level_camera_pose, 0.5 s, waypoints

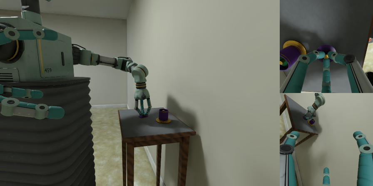R -175 21 247, 68 15 72, 70 -43 -57, 142, tips 0 -82 147, 71 41 147, -71 41 147. L 22 254 756, 9 100 -1, -81 6 -59, 8, tips 0 12 146, 11 -7 146, -9 -5 146. Camera 314, 0 17 98, 100 -1 0
R456505312568515572570457443142t500500500i500500500m500500500 L505564439509600499419506441008t500500500i500500500m500500500

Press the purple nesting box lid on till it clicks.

L526550444527596498422521441000t500485492i481512487m518510488
